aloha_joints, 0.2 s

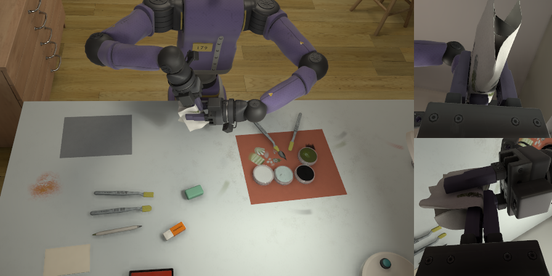R joints 105 45 -74 108 -73 84 -104, 371 -60 179, 7 41 -91, 16 89 42, 2. L joints 100 34 -102 97 -8 36 88, 370 -77 152, -17 -96 -23, 98 -17 0, 26. Torso joints 243. Camera 983 -156 958, -54 12 -83, 8 99 9
[1.742, 0.590, -1.779, 1.685, -0.132, 0.632, 1.538, 0.38, 1.836, 0.783, -1.286, 1.892, -1.274, 1.465, -1.807, 0.03, 0.243]

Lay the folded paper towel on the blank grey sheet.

[1.840, 0.567, -1.895, 1.691, -0.201, 0.618, 1.621, 0.27, 1.839, 0.784, -1.284, 1.892, -1.275, 1.465, -1.808, 0.00, 0.243]
